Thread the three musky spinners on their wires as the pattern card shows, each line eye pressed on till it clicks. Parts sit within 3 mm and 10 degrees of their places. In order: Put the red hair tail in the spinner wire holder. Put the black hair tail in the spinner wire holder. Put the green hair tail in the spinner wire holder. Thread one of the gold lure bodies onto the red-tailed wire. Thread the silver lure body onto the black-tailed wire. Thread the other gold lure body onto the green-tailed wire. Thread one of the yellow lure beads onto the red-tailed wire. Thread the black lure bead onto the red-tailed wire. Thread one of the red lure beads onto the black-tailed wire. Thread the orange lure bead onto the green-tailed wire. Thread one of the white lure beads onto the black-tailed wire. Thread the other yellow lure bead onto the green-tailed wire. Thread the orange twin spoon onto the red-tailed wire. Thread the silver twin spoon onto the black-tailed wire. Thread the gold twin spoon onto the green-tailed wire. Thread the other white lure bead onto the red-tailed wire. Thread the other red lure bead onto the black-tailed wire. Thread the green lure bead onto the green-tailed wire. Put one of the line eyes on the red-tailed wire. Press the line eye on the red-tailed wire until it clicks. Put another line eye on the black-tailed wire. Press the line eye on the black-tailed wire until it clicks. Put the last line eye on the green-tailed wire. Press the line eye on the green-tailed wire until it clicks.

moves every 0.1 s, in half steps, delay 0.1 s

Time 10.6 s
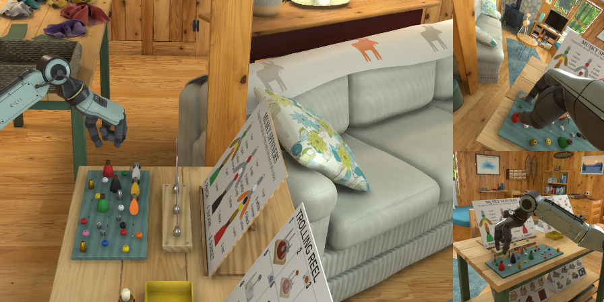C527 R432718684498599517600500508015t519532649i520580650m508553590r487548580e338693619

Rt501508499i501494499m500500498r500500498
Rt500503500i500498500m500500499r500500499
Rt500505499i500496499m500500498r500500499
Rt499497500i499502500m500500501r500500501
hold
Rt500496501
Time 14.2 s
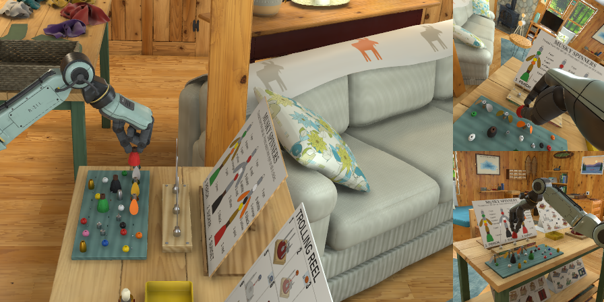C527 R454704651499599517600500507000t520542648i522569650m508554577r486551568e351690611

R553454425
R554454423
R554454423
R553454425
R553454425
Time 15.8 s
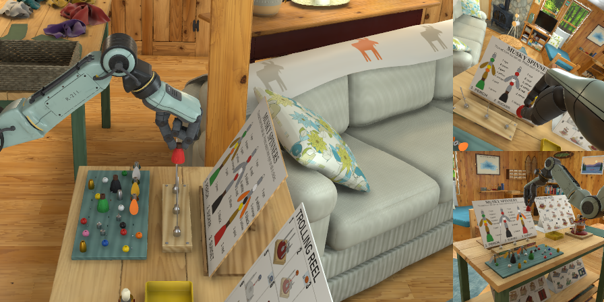C527 R483680610499599517600500507000t520542648i522569650m508554577r486551568e381670595

R500528503
R499536502
R499538502
R500534500
R500528500
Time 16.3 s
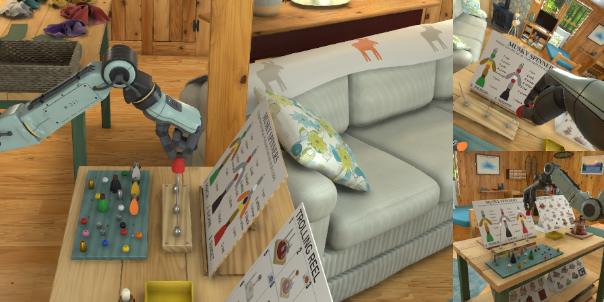C527 R483688611499599517600500507000t520542648i522569650m508554577r486551568e377673595

R500526500
R500532500
R500548500
R500566500
R500576500
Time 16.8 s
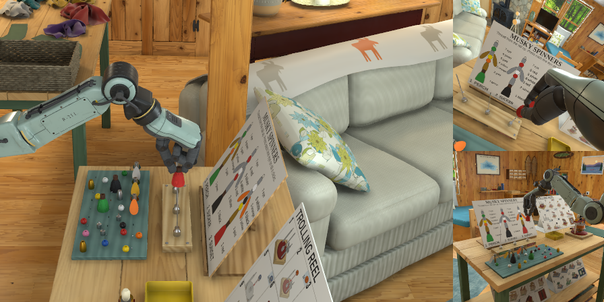C527 R483699610499599517600500507000t520542648i522569650m508554577r486551568e374677595

R500580500
R500582500
R500576500t501505499i500495499
R499560502t500502500i500498500
R500540500t500499500i500501500
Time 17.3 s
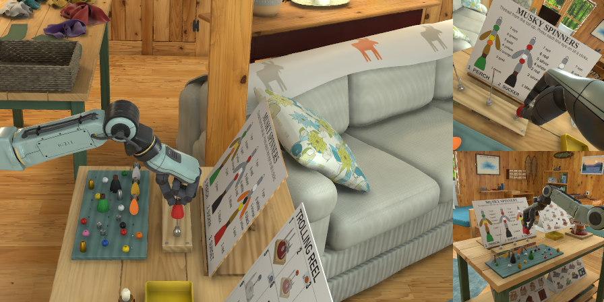C527 R483718611499599517600500507001t520542648i522569650m508554577r486551568e370680595

R500518500
R500506500t500499499
Rt500499500i500501500
Rt500497500i499503500
Rt500494500i499507500m500500502r500499503
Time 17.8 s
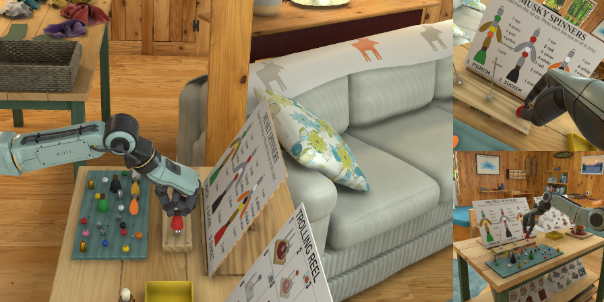C527 R483724611499599517600500507004t519539648i522571650m508554577r486551568e368681595

Rt500495500m500497505r500499506
Rt500497500m500499508r500499506
R500496500m500500504r500499507
R500482500m500500503r500499506
R500462500m500500503
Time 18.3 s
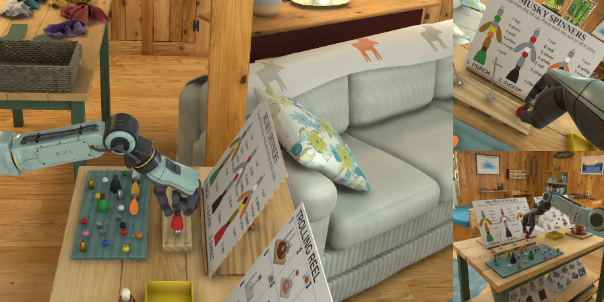C527 R483723611499599517600500507012t519534649i521578650m508553583r487549576e369681595

R500438500
R500418500m500500503r500500501
R500412500m500500503
R497420503
R493444512m500501503
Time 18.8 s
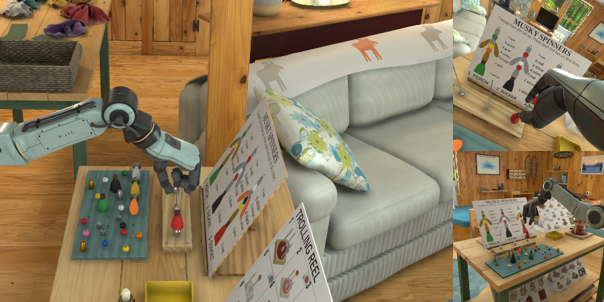C527 R483704610500599517600499507011t519534649i521578650m508552588r487549580e373678595

R483474525
R464504545
R450524562
R442532572
R438534573
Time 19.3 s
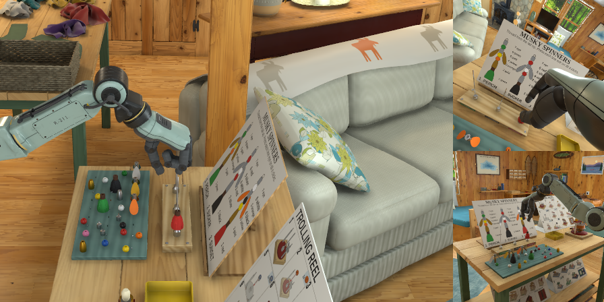C527 R474702622500599517600499507012t519534649i521578650m508553590r487549580e365683601

R437534575
R437532575
R437530578
R437530578
R437528575
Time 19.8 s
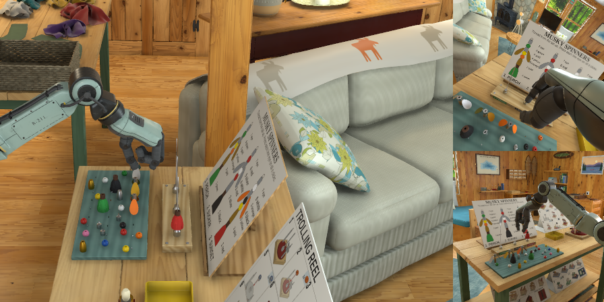C527 R457711643500599517600499507012t519534649i521578650m508553590r487549580e350691608

R439526572
R444522566
R452520556
R465516544
R475510531
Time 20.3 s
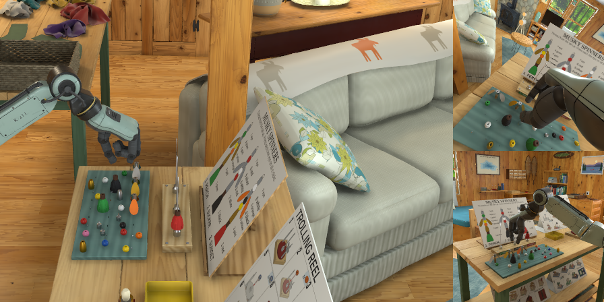C527 R442717661499599516600499507012t519534649i521578650m508553590r487549580e340695611

R487504516
hold
hold
hold
hold
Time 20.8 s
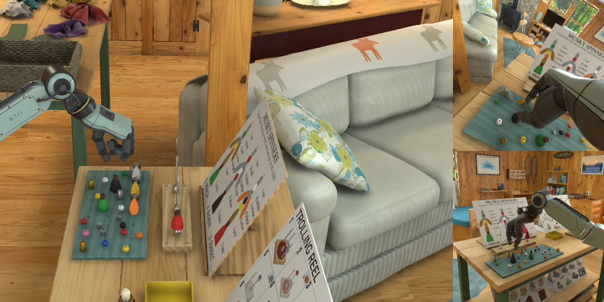C527 R439718664499599517600500507012t519534649i521578650m508553590r487549580e339695611

R498524499
R498548499
R498556499502498501500
R500548500
R500534500500500500500
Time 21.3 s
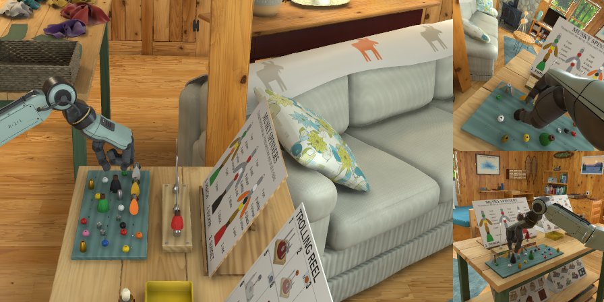C527 R439728663498598517600500508012t519534649i521578650m508553590r487549580e336696610

R500520500t500502500i500498500
R500508500t500505500i500494500
R498506499
Rt500504500i500494500
Rt500504500i501494500
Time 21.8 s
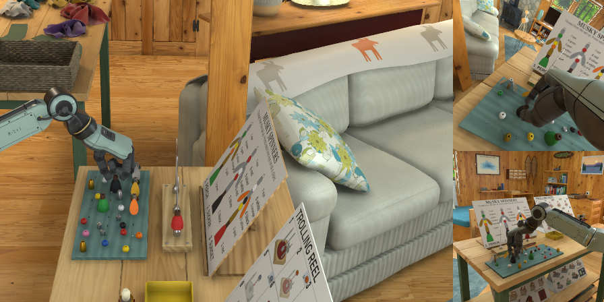C527 R439732663498599517600500508006t519538649i521573650m508553590r487549580e335696609

Rt500504500i501494500
Rt500504500
Rt501503499i501496498m500500499
Rt501506498i501492497m500499496r500500497
R500498500r500500496
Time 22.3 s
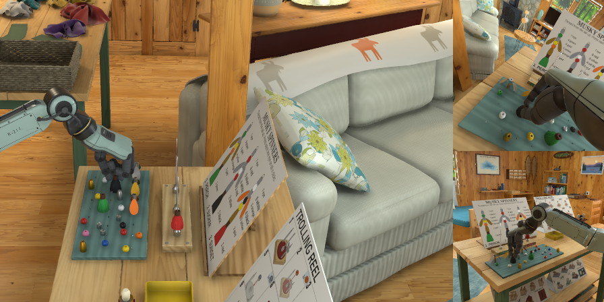C527 R439732663498599517600500508001t520540649i522569651m508553589r487549580e335696609

R500488500t501508498i501492498m500500496
R504472498m500500496r500500497
R515454491m500500496r500500497
R529438480
R546430468m500500496r500501497
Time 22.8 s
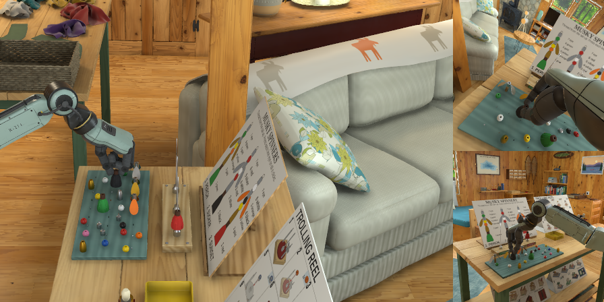C527 R441724662499599517600500508000t520541649i522568651m508552583r487549574e339695610

R560426461
R565426458m500500496r500501497
R566426456
R566428456m500501498r500501497
R565430455
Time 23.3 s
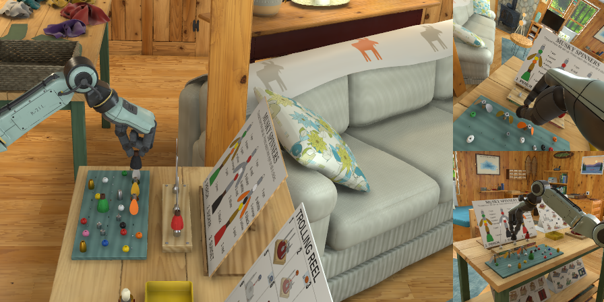C527 R458704651498598517600500508000t520541649i522568651m508552578r487550570e358686611

R564428456
R565428458
R564432459
R557440461
R542454470
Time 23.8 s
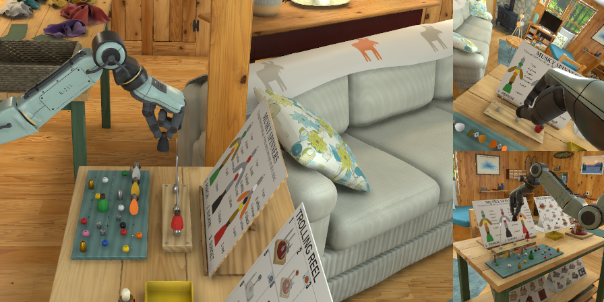C527 R475685639498598517600501508001t520541649i522568651m508553577r487551568e376673608

R528470481
R512484492
R503496497
hold
hold
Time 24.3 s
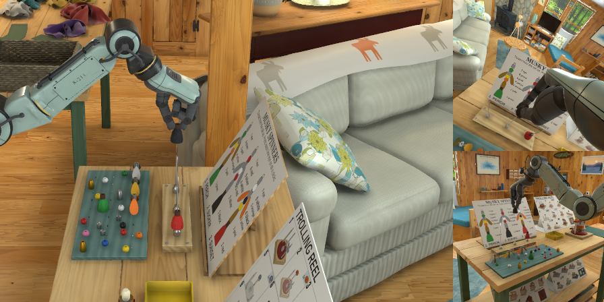C527 R481680635498599517600500508001t520541649i522568651m508553577r487551568e380670607

hold
R502514501
R502528501
R503538500
R501540498
R501534498
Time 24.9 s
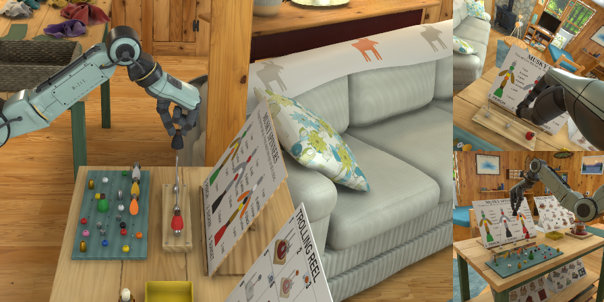C527 R481686635498599517600501508001t520541649i522568651m508553577r487551568e378672607

R500526500
R500526500
R498532499
R500548500
R500566500
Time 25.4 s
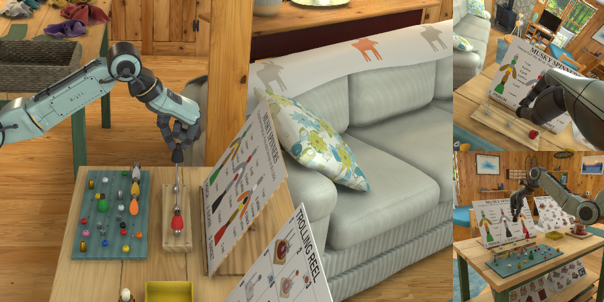C527 R481695635498599517600500508001t520541649i522568651m508553577r487551568e375675606

R500578500
R500580500
R500580500
R500576500t501506498i501495498
R500560500t500502500i500498500
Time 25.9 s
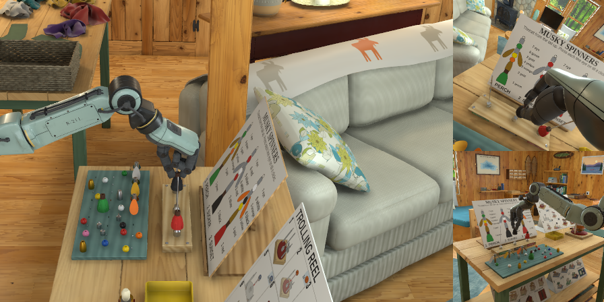C527 R481716635498599517600501508001t520541649i522568651m508553577r487551568e369680605

R497540500t500499500i500501500
R497520500
R500506500t500499500i500501500
Rt500499500i500501500
Rt500497500i499503500
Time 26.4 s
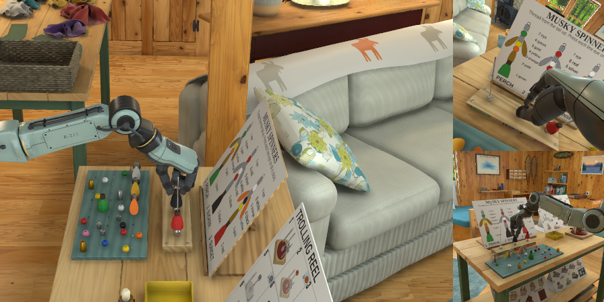C527 R481724635498599517600500508004t519539649i522569651m508553577r487551568e368681605

Rt500494499i499508499m500500502r500499503
Rt500495500m500501505r500499506
Rt500497500m500500506r500498508
R500496500t500501500m500500504r500499507
R500480500t500501500m500497506r500499505
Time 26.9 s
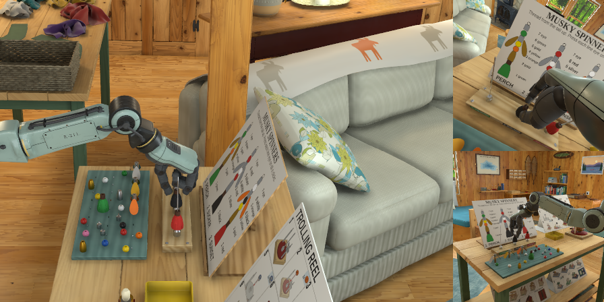C527 R481724635498599517600500508013t519533649i521577650m508554583r487549575e368681605

R500460500m500498505r500500503
R500434500
R500414500m499501502r500500501
R500408500m499501502
R496416502
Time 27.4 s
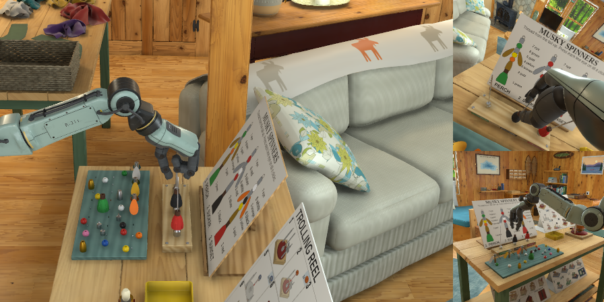C527 R481708635499599517600500508012t519534649i521578650m508552588r487548579e372678606

R481436505
R460460509
R433492510
R413520509
R404542507
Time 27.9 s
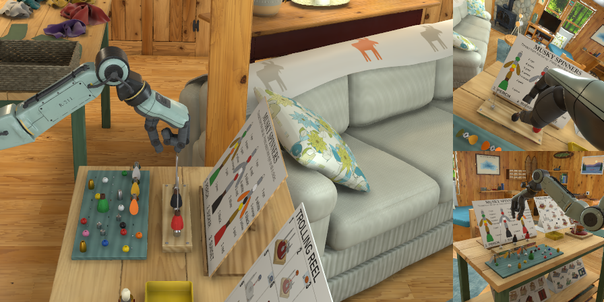C527 R470697637499599517600500508012t519534649i521578650m508552589r487548580e364683606

R405554506
R407560504499500502500
R411560505
R419554504
R431546503
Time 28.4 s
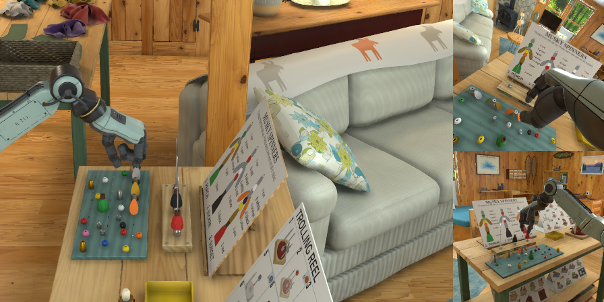C527 R447710638500599517600499507012t519534649i521578650m508552589r487548580e344694604

R446536503
R463526501
R482514501
R496504502500500500500
hold
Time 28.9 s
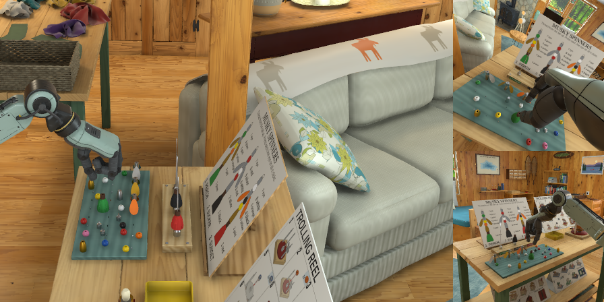C527 R434718639499599517600500507012t519534649i521578650m508552589r487548580e330698602

R500500500
hold
hold
R500524500502500501500
R501548498
R498556499
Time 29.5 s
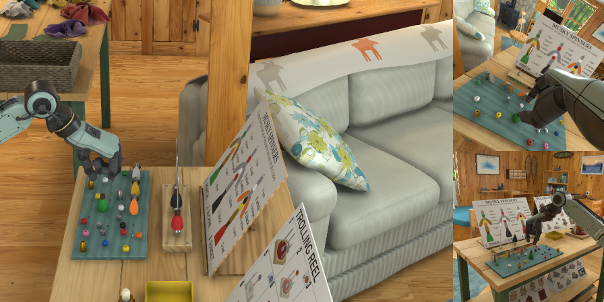C527 R435722639499599517600500507012t519534649i521578650m508552589r487548580e328699601

R498548499
R500534500
R500520500t500502500i500499500
R500508500t500505500i500496500
R500506500t500505500
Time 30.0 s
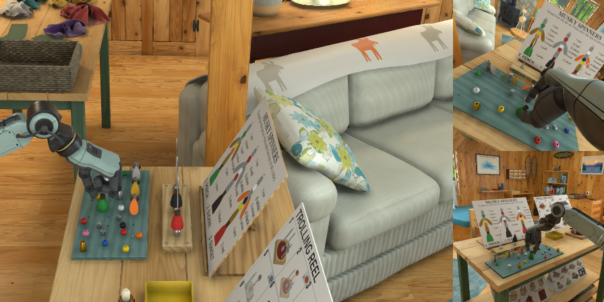C527 R435731639499599517600500507011t519535649i521578650m508552589r487548580e326699601

Rt500505500i500496500
Rt500505500i500495500
Rt500505500
Rt500505500i501495500
Rt500501500i500499500
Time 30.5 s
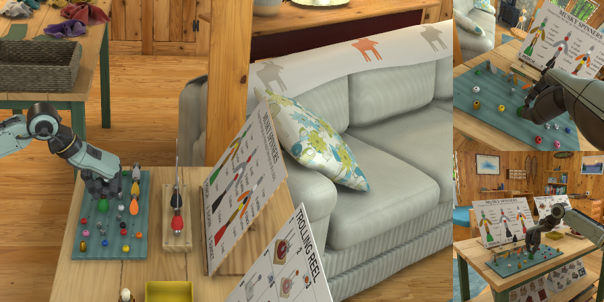C527 R435732639499599517600500507001t519542649i521572650m508552589r487548580e326699601

Rt501504498i501495498m500500499r500500499
R500498500t501507497i501493497m500500496r500500496
R500488500
R502472501t501508498m500500496r500500496
R515454507m500500496r500500497
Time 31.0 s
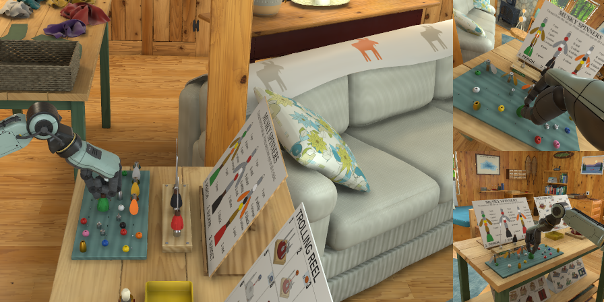C527 R435730639499598517600500507000t520543648i522570650m508552586r487548576e326699601

R531440515t500507498r500500497
R550430525m500500496r500501497
R563428530i501493498m500500496r500501497
R569426533
R570426534t501507498m500500497r500501497
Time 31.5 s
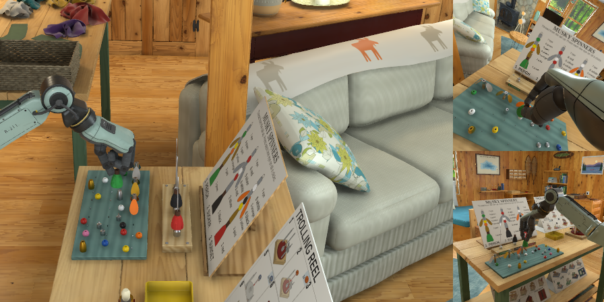C527 R447712645499599517600500507000t519543648i522570650m508553580r487549571e346693607

R569426535m500501497
R569426535
R570428534r500501499
R570430534
R566432533
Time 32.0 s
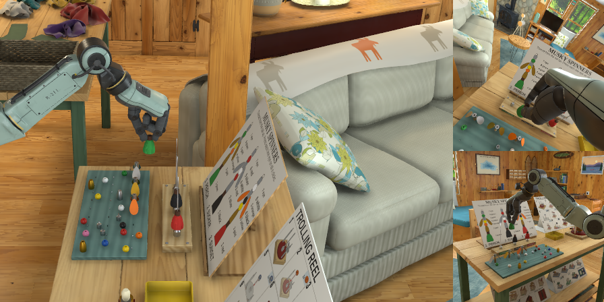C527 R466693654498599517600501507000t519543648i522570650m508554577r487551568e369678615

R559438529
R545452521
R530470514
R513486506
hold
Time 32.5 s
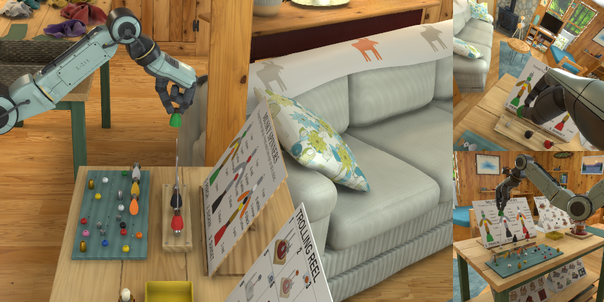C527 R479680660498599517600501507000t519543648i522570650m508554577r487551568e380667620

R500498500
hold
R500500500
hold
hold
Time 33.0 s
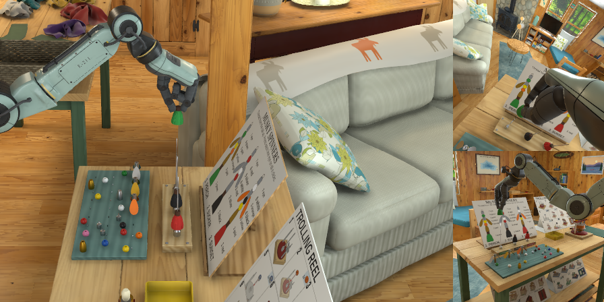C527 R479680660499599517600500507000t519543648i522570650m508554577r487551568e379667620

hold
R500514500
R500530500
R502538501
R500540500
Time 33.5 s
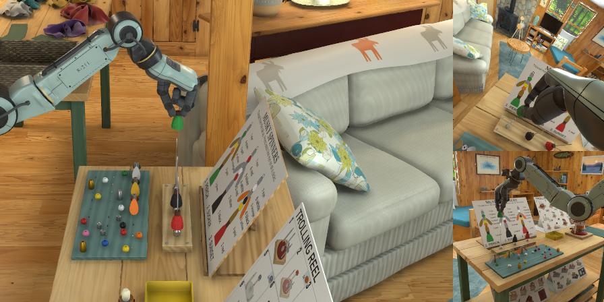C527 R479684660499599517600500507000t519543648i522570650m508554577r487551568e378669620

R500534500
R500526500
R498526499
R496534499
R497548500
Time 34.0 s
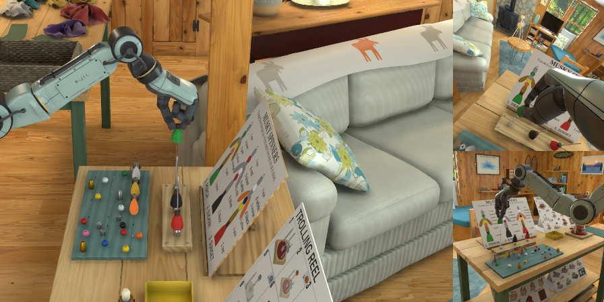C527 R479694660499599517600500507000t519543648i522570650m508554577r487551568e375672618

R500564500
R500578500
R500582500t502507498
R498580499
R498576499t502505499i501495499
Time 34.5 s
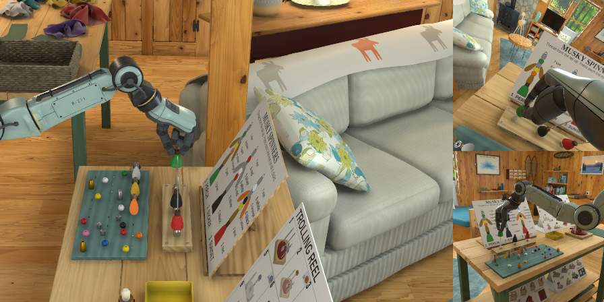C527 R479714660498599517600501507000t520543648i522570650m508554577r487551568e370677617

R499560502t500502500i500498500
R499542502t499500500i500501500
R498520499t499499500
hold
R500498500t500499500i500501500
